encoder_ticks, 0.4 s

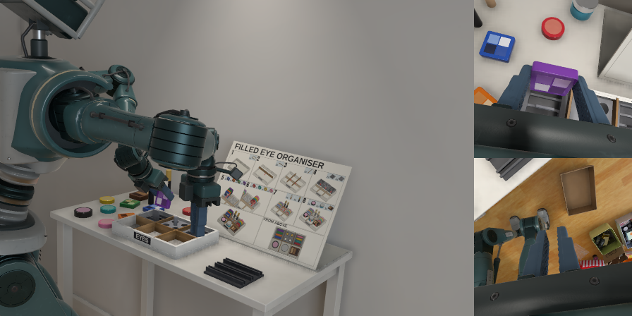R joints 102 82 -115 136 -98 80 58, 298 -302 160, 0 0 -100, -5 -100 0, 13. L joints 95 19 -132 123 -144 87 141, 428 137 101, 67 25 -70, 35 -94 -1, 53. Torso joints 404. Base. Camera -296 -1292 604, 56 80 -23, 83 -56 7
3212,2976,737,3599,933,2953,2707,13,3126,2265,543,3443,408,3040,3650,53,404,0,0,2048

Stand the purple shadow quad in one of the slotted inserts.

3212,2976,737,3599,932,2953,2706,13,3027,2172,457,3412,248,3199,3758,49,404,0,0,2048
